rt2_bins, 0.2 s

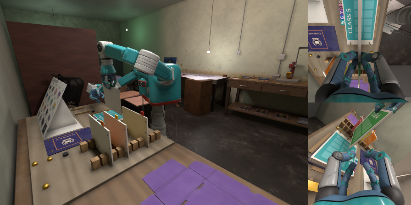R 476 104 139, -23 96 -16, 97 24 2, 28, tips 0 -20 124, 21 0 123, 0 21 123, -21 0 123. L 406 268 241, 0 0 -100, -41 -91 0, 4, tips 0 8 122, 8 0 123, 0 -9 122, -9 0 122. Base. Camera 452 1148 410, -32 -90 -30, -94 34 -1

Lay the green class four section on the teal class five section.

0 126 137 138 153 81 137 200 128 128 128 128 128 128 128 128 128 128 128 128 133 123 128 128 128 128 255 128 128 128 128 128 128 128 128 128 128 128 128 128 128 128
